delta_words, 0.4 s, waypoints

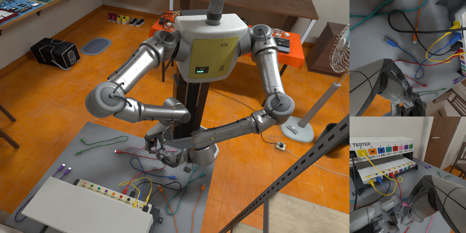R -50 817 472, 15 87 -46, -97 4 -24, 0, tips 18 39 122, 19 64 123, 7 48 72, -11 45 64. L -45 813 457, -93 0 36, 0 -100 0, 0, tips 18 -43 122, 19 -60 124, 7 -49 68, -11 -47 60. Base. Camera 923, 3 76 65, 100 -4 0

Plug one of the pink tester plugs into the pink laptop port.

R down 3 near 1 tipnear 3 cw 1 tipright 1 open 1t500500500i500501499m500500500r500500500 L right 0t500487494i502512494m500500500r500500500
